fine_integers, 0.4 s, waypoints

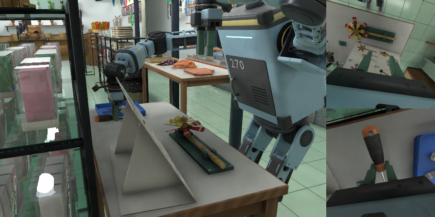R 611 -224 50, 6 1 -100, 3 -100 0, 27. L 386 176 359, 1 1 -100, 2 100 1, 48. Base. Camera 800 932 432, -32 -90 -29, -94 34 -2
61144,-22416,5034,-31339,-510,-1007,2652,38615,17590,35933,336,31280,203,4804,0,0,0

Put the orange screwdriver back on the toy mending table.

61475,-22279,1467,-31303,-556,-1022,57,38586,17571,35948,335,31280,196,4804,-17,-20,0
